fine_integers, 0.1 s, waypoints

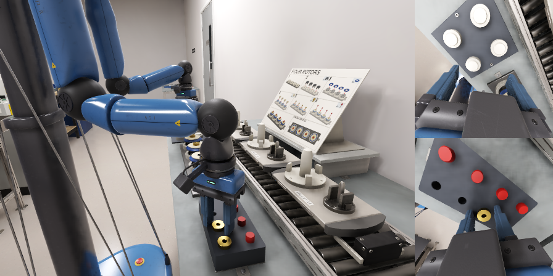R 371 -400 7, 0 0 -100, 72 -69 0, 40. L 389 339 90, 0 0 -100, 72 -70 0, 94. Base. Camera 282 -776 322, 17 93 -31, 98 -19 -3
37097,-39980,666,-28901,-12274,36,3988,38910,33870,8992,-28931,-12227,-14,9396,0,0,0

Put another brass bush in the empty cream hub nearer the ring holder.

37075,-39976,615,-29010,-12133,68,1388,38917,33872,8991,-28979,-12261,26,9396,68,0,-4
